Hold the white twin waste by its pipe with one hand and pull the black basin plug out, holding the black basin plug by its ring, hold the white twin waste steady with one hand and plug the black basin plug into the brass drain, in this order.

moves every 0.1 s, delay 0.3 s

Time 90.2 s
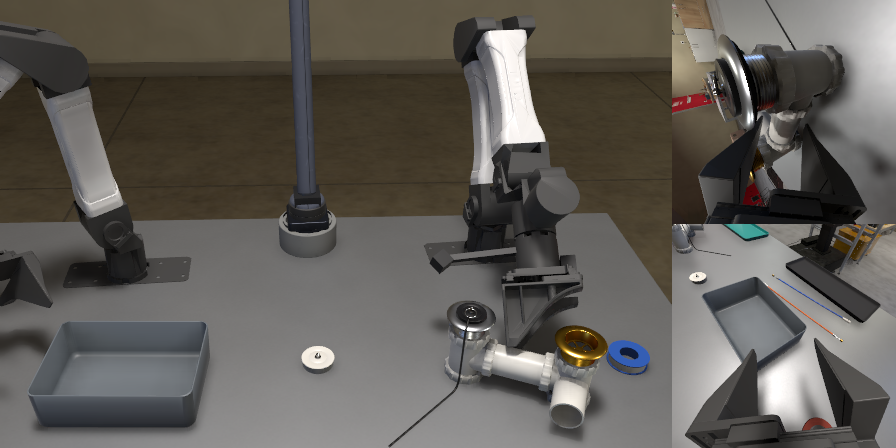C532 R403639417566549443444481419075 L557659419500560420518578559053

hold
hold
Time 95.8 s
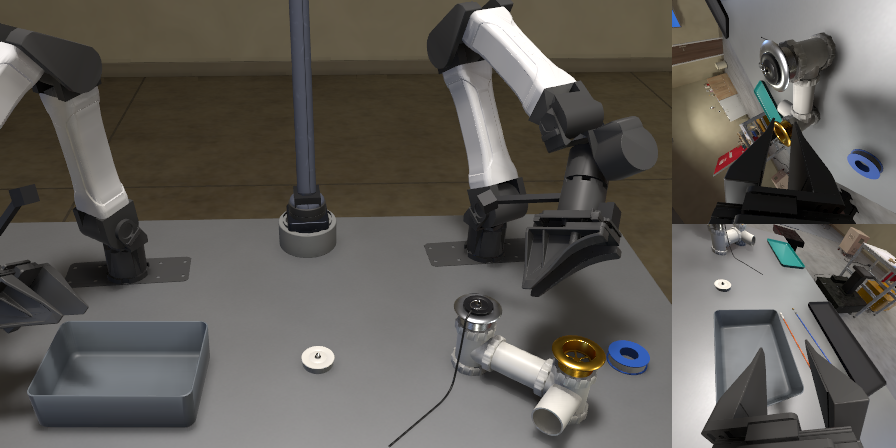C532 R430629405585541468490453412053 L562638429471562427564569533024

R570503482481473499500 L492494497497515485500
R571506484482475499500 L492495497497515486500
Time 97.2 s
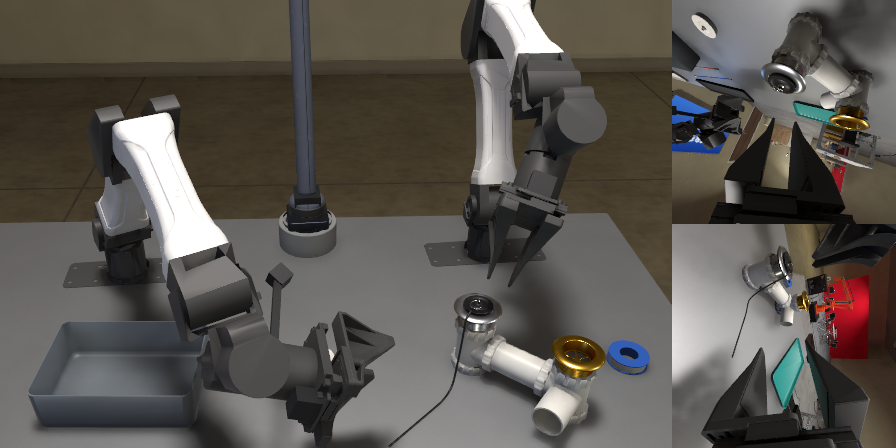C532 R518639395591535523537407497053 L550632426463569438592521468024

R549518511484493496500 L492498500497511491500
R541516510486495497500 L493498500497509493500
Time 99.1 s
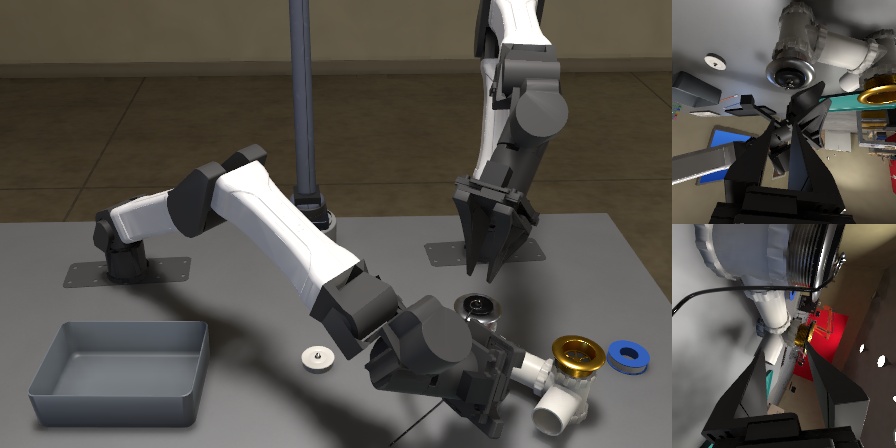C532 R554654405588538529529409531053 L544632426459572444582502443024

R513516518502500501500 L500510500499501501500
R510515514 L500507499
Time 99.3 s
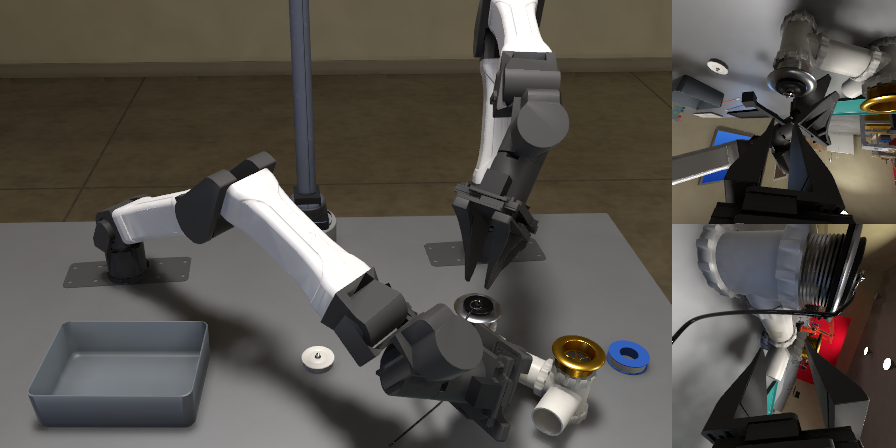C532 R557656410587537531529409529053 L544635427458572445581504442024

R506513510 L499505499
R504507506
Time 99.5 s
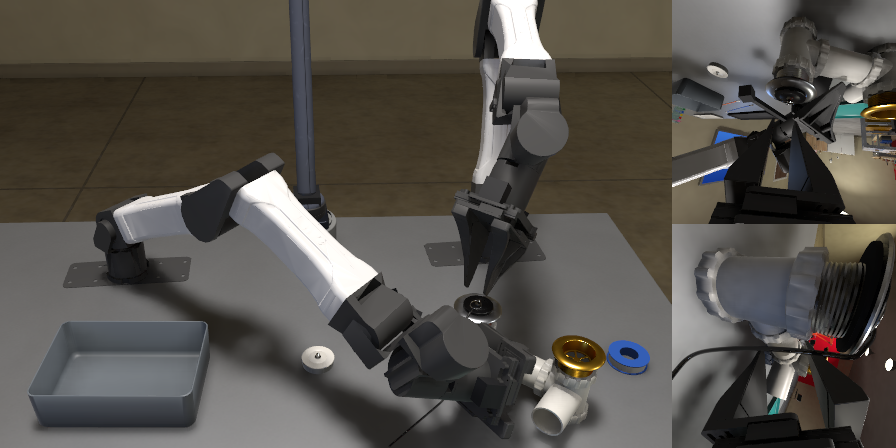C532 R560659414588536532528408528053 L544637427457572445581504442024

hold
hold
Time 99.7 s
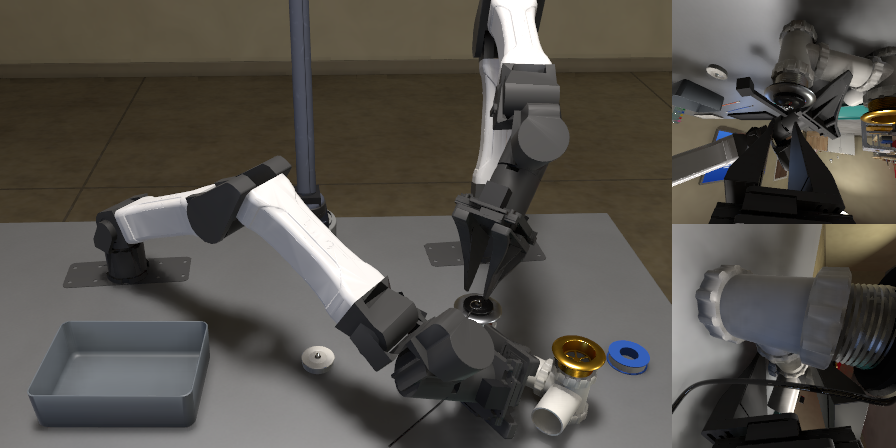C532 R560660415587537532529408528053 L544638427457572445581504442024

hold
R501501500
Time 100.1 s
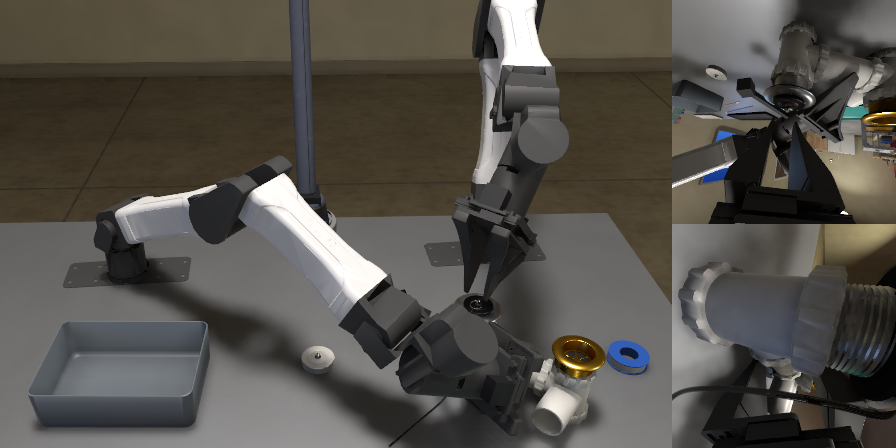C532 R561661416587537532529408527053 L544638427457572445581504442024

R501501500500501500460
R501501500500501501460
R501500499500500500490
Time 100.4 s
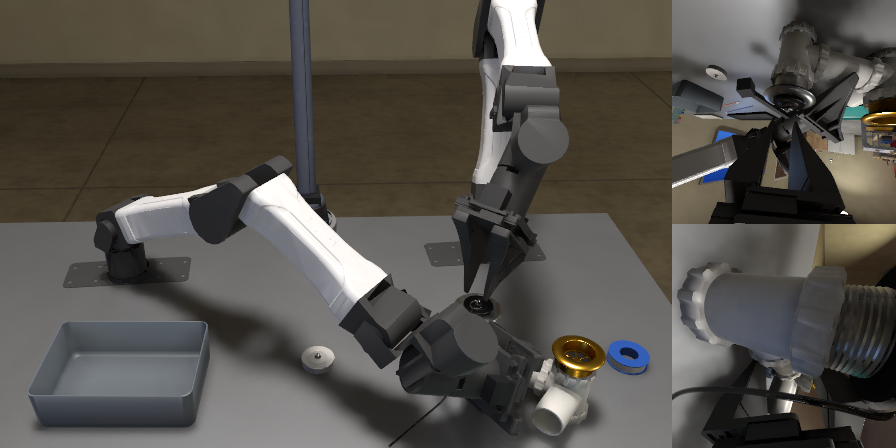C532 R561661416587537532529408528051 L544638427457572445581504442024

R501499499500500500490
R501499500500500500490
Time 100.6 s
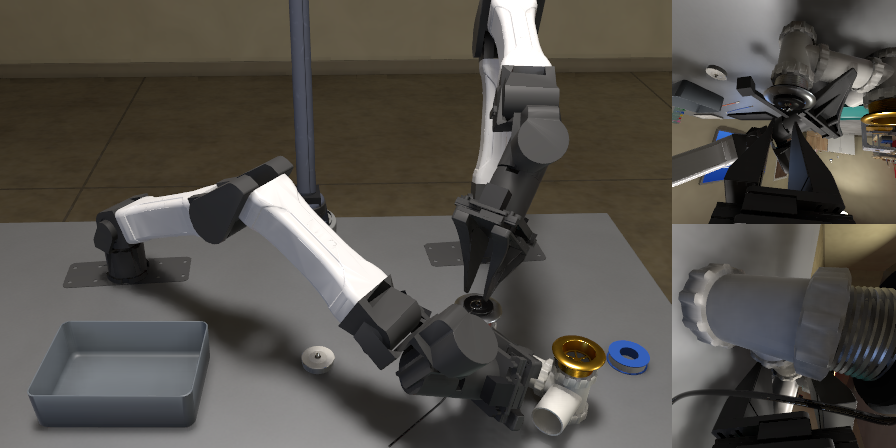C532 R561661416587537532529408527039 L544638427457572445581504442024

R500499500
hold
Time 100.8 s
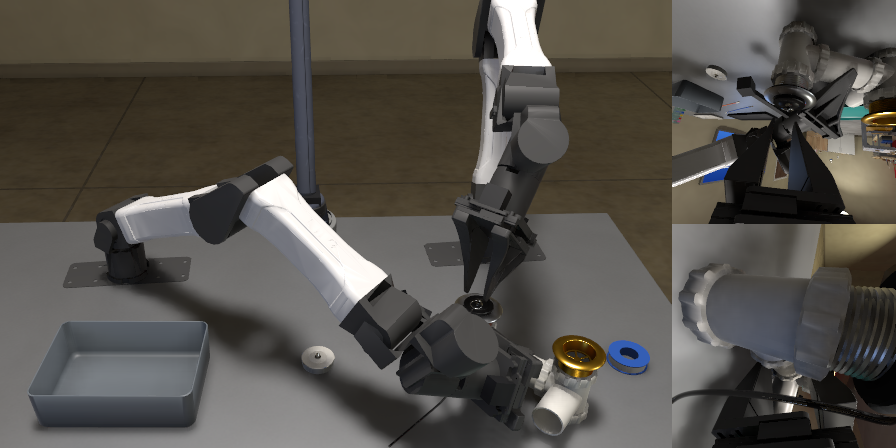C532 R561661416587537532529408528039 L544638427457572445581504442024

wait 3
L500502499
L500504499
L500505500
L500506499
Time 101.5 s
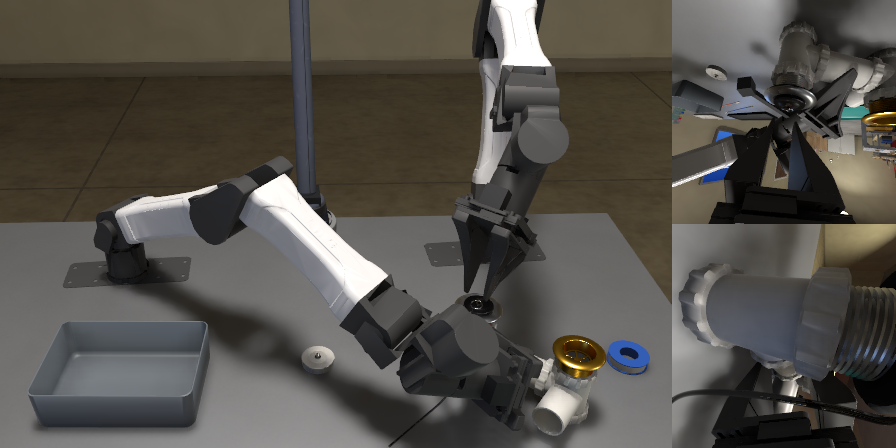C532 R561661416587537532529408528039 L544639427457572445581504442024

L499506499499500501500
L499505499
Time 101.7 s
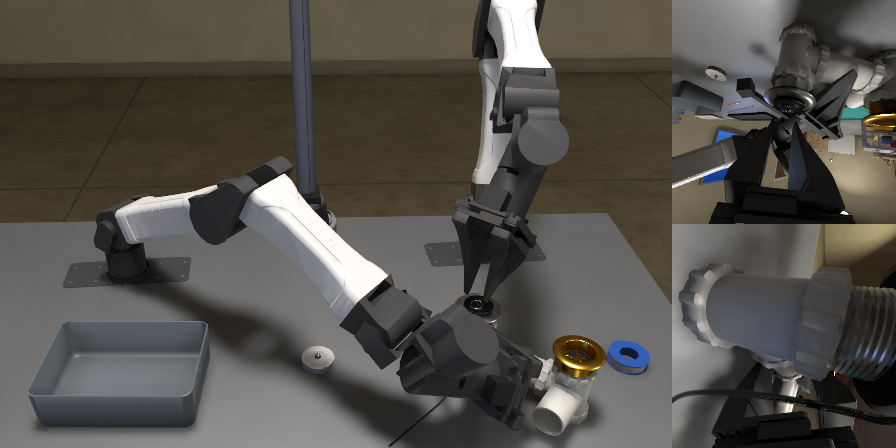C532 R561661416587537532529408528039 L545639427457572445581504442024

L500504500500500500500
L500505501
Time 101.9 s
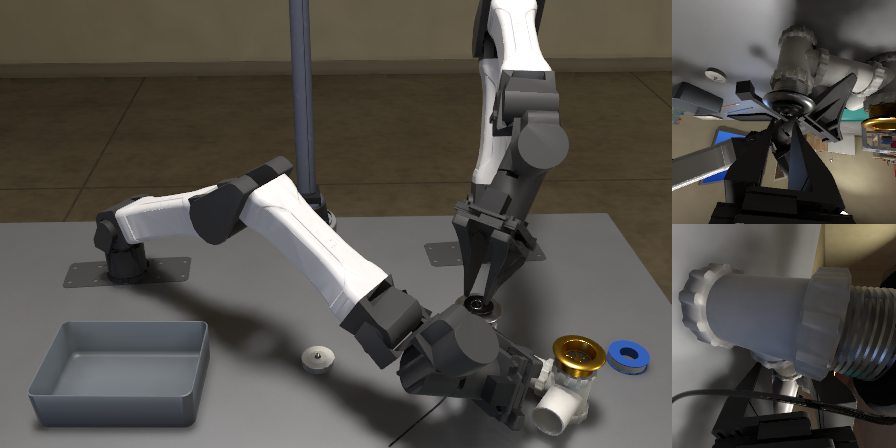C532 R561661416587537532529408528039 L545641427457571445581504442024

hold
hold
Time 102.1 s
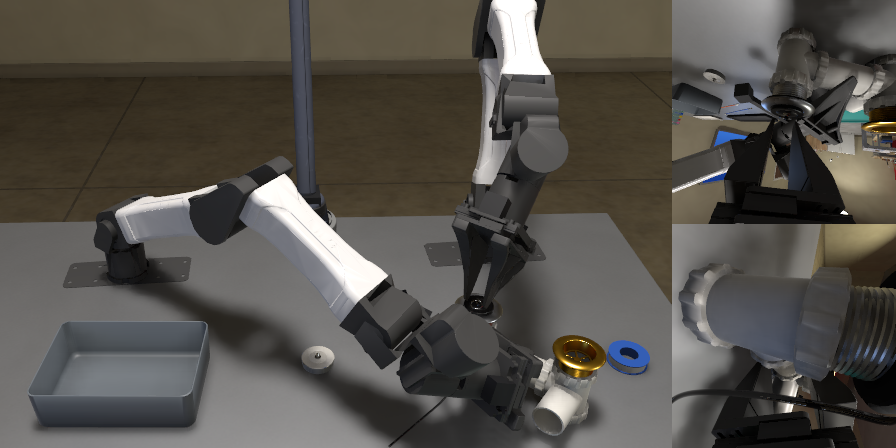C532 R561661416587537532529408528039 L545642427457571445581504442024

L500502500501500500500
hold
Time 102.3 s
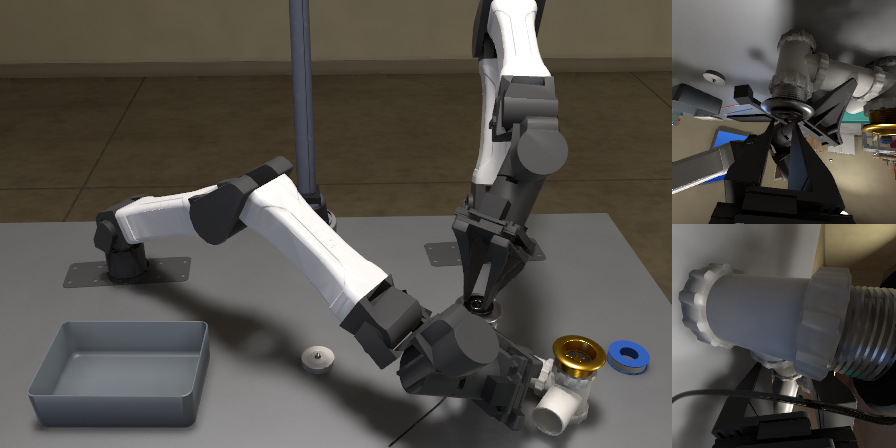C532 R561661416587537532529408528039 L545642427457571445581504442024

hold
L501502501501500500476
hold
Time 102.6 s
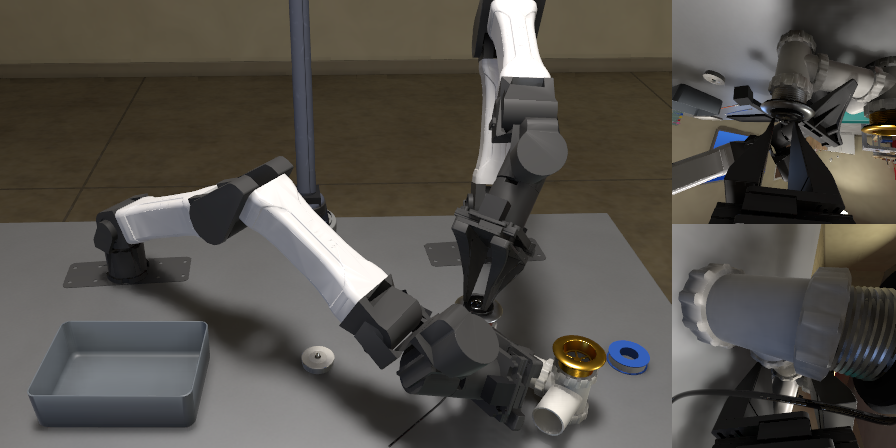C532 R561661416587537532529408528039 L545642427457571445581504442024

hold
hold
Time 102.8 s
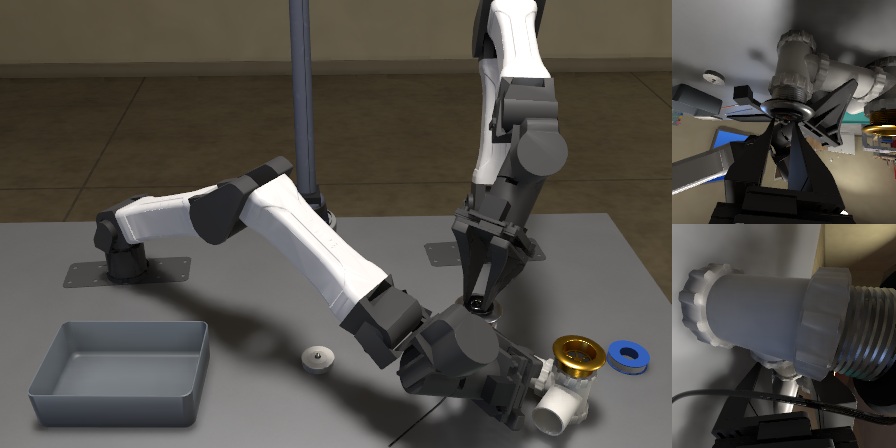C532 R561661416587537532529408528039 L545642426457571445581504442022

hold
hold
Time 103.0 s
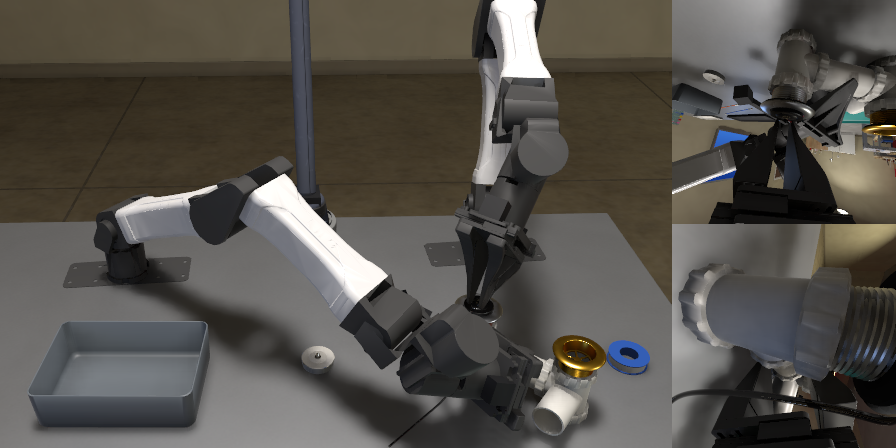C532 R561661416587537532529408528039 L545642426457571445581504442014

L500499500
L500496499500500500500
L500491499
L501487499
L503480498
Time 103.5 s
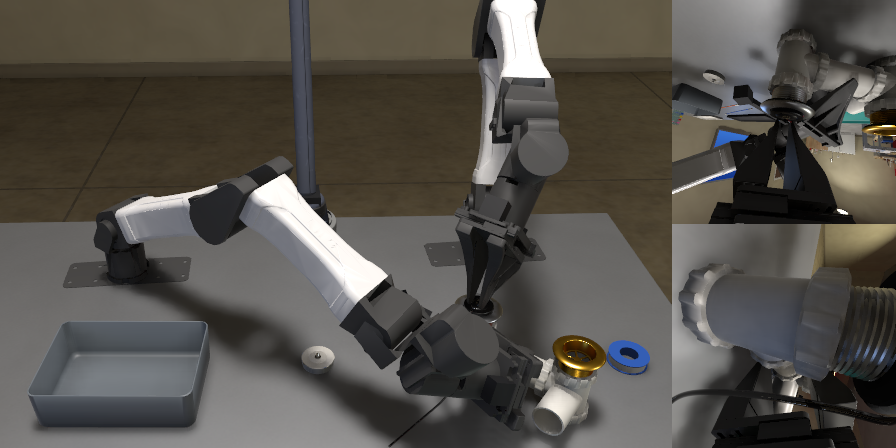C532 R561661416587537532529408527039 L545642426457571445581504442014

L506476496
L516482488501499500500
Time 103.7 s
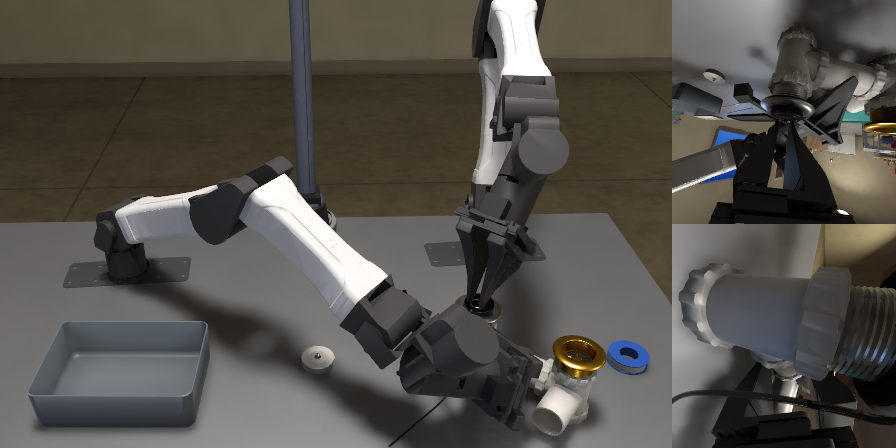C532 R561661416587537532529408528039 L545640426457571445581504442014

L526492479502499499500
L535500471501499499500
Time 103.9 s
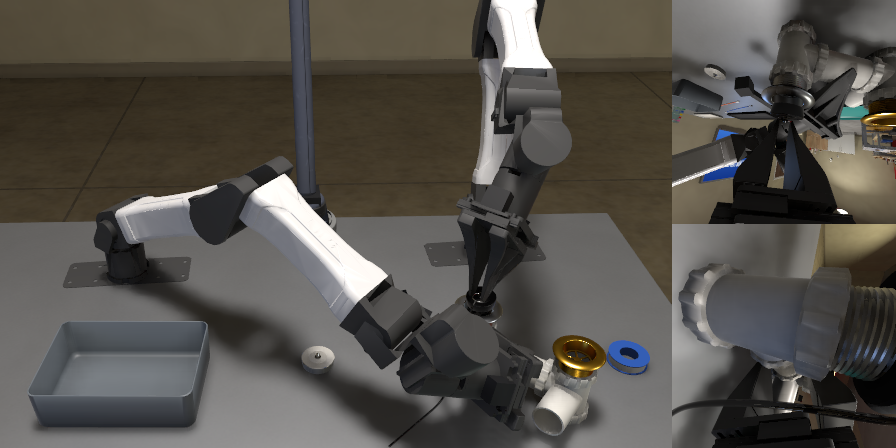C532 R561661416587537532529408528039 L546635425457571444581504442014

L539503468500499500500
L538505470500498500500
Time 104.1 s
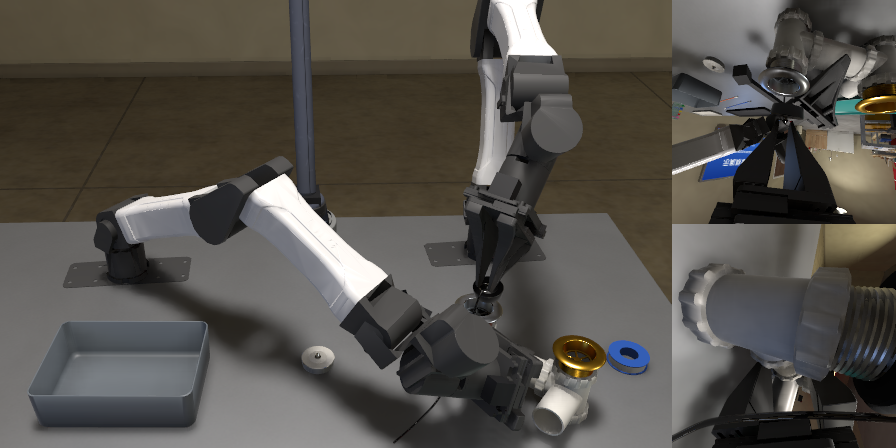C532 R561661416587537532529408528039 L549633423458572444582504443014

L535506474
L529505479501499500500
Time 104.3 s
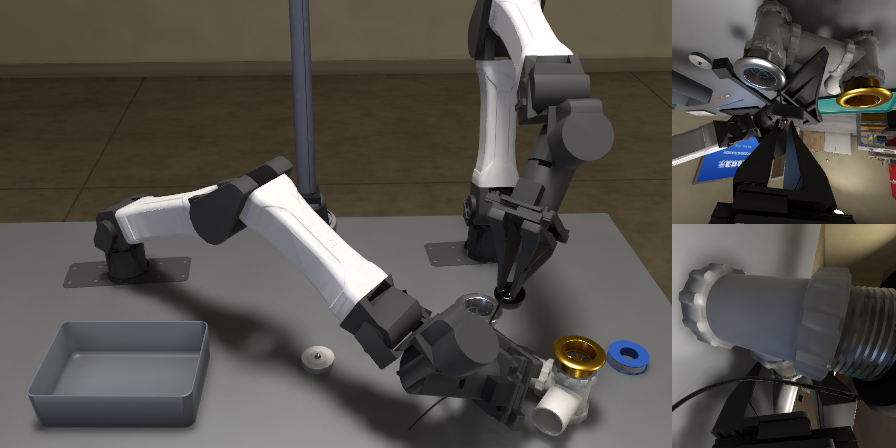C532 R561661416587537532529408528039 L558634416459572444583504444014

L523504484
L515503489500500501500
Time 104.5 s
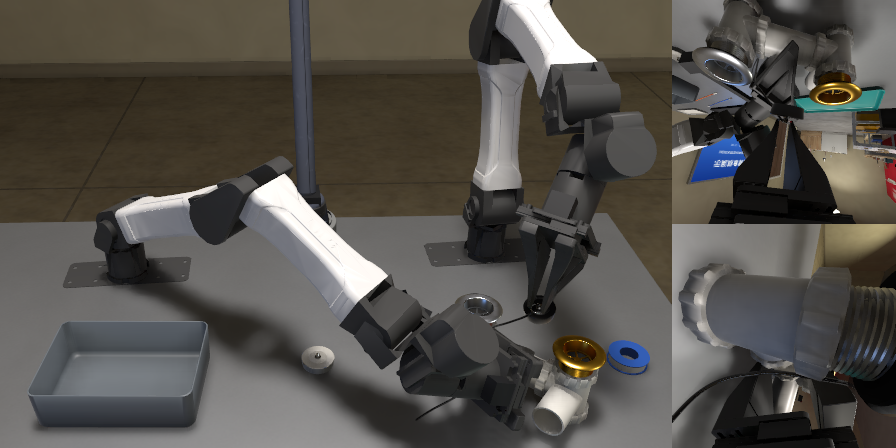C532 R561661416587537532529408528039 L565635410460572444584504445014

L509503494
L504502497
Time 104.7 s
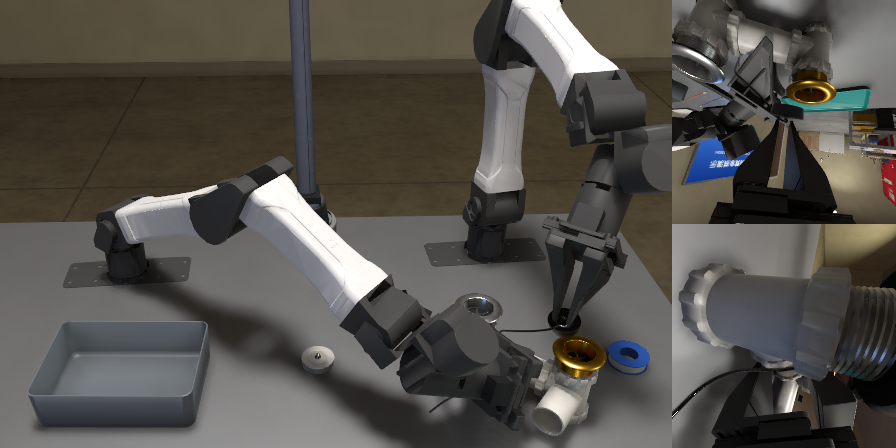C532 R561661416587537532529408528039 L568635408461573444584504446014

L501501498
hold
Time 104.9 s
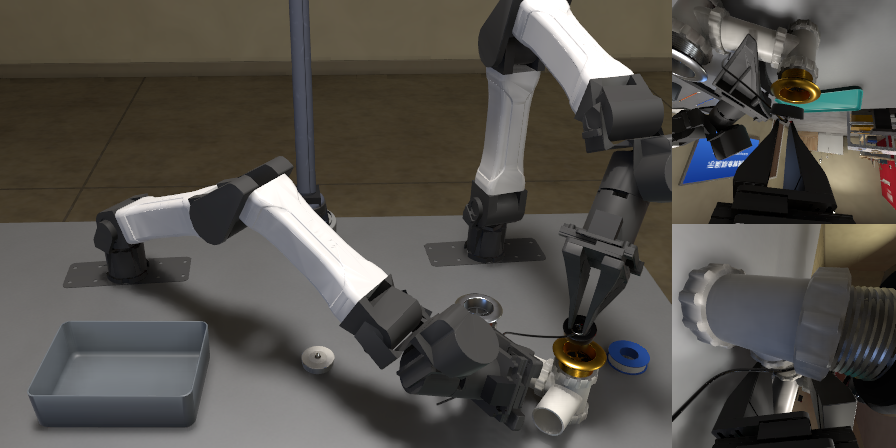C532 R561661416587537532529408528039 L572636406460573444584504446014

hold
hold
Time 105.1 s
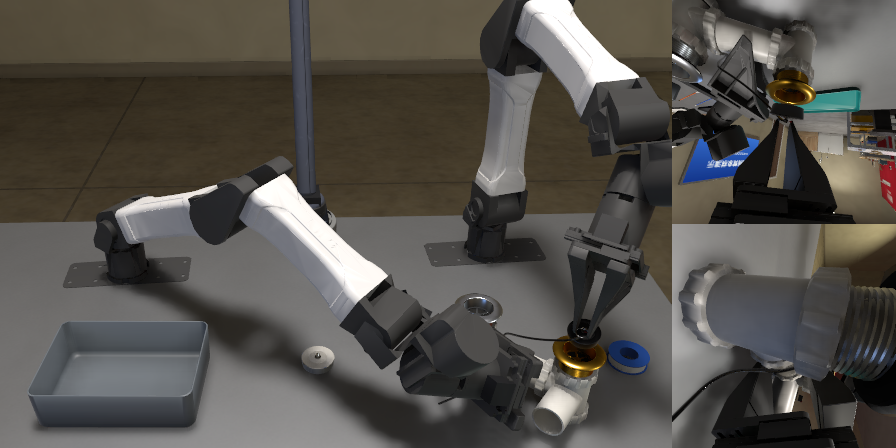C532 R561661416587537532529408528039 L572637406460573444584505446014

hold
hold
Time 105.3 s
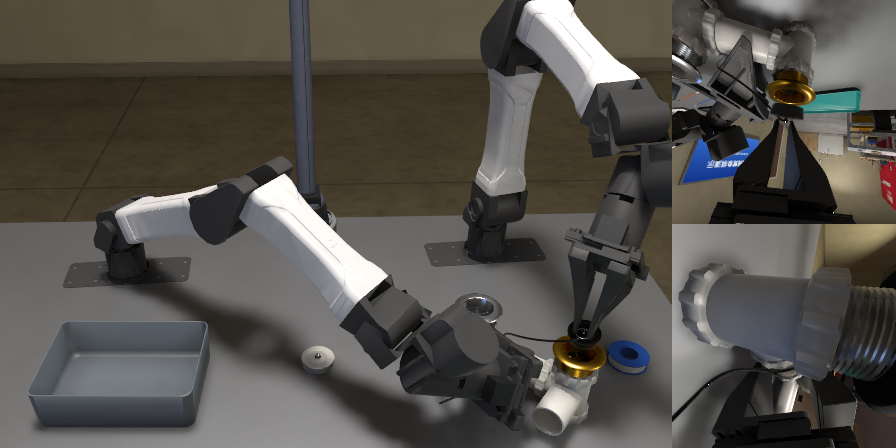C532 R561661416587537532529408528039 L572637406460573444584505446014

hold
L498501497
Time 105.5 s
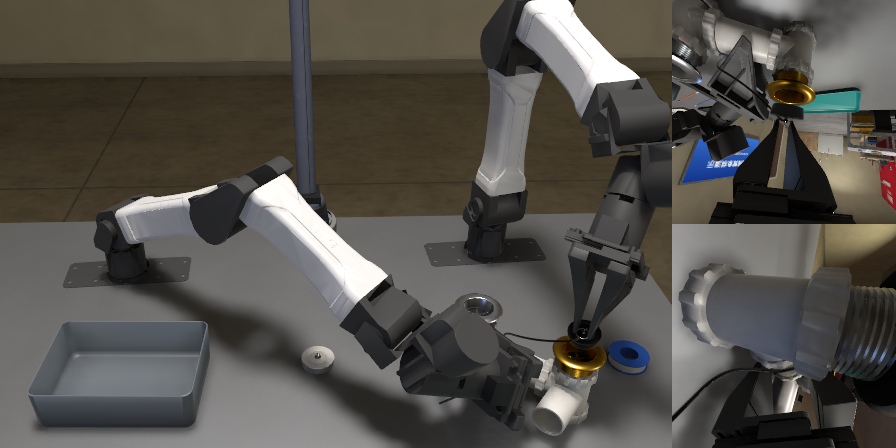C532 R561661416587537532529408528039 L572637406460573444584505446014

L497502495498501500500
L497504494
L497504495498500501500
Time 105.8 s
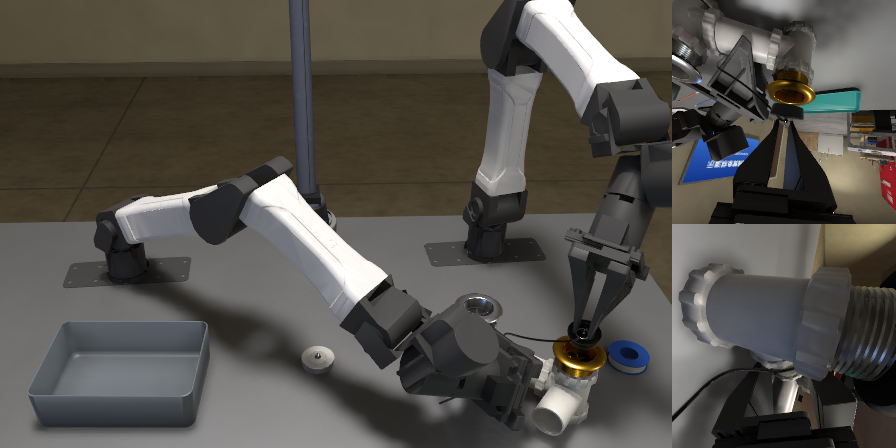C532 R561661416587537532529408528039 L572637406460573444584505446014

L498504496
L498503497
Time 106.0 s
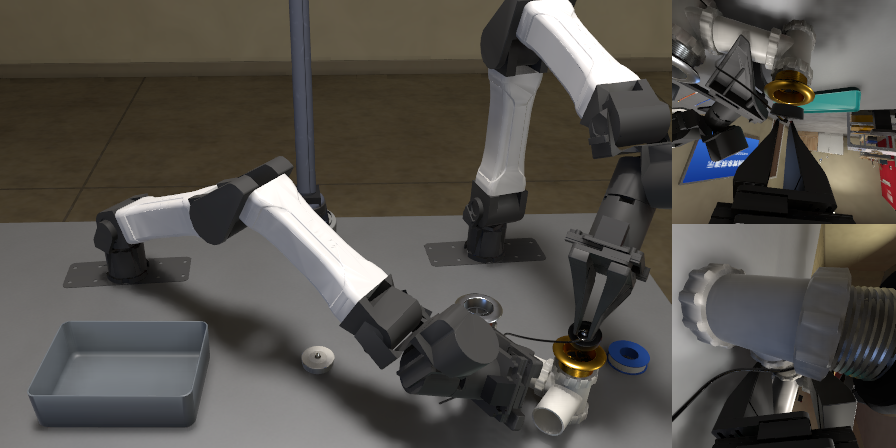C532 R561661416587537532529408528039 L571637405460572444584504446014

hold
hold
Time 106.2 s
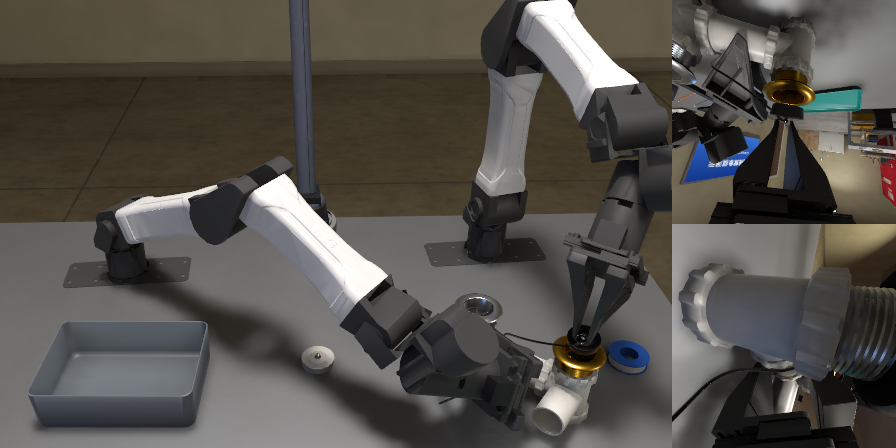C532 R561661416587537532529408528039 L571638404460572443584504446014

hold
L498502499
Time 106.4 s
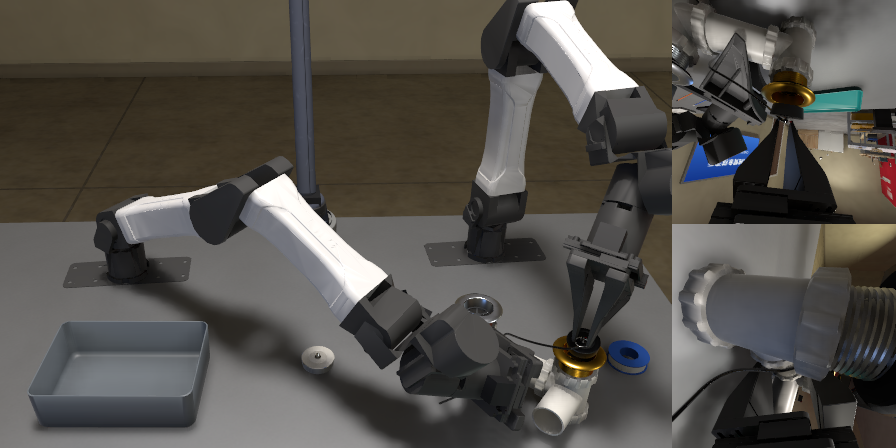C532 R561661416587537532529408528039 L571639404460572443584504446014

L497503499
L497505499
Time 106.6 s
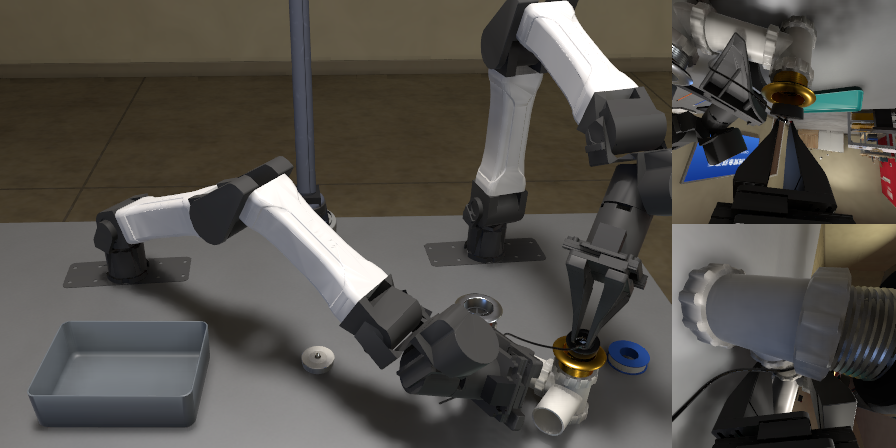C532 R561661416587537532529408528039 L571639404460572443584504446014

L499506499
L500507500
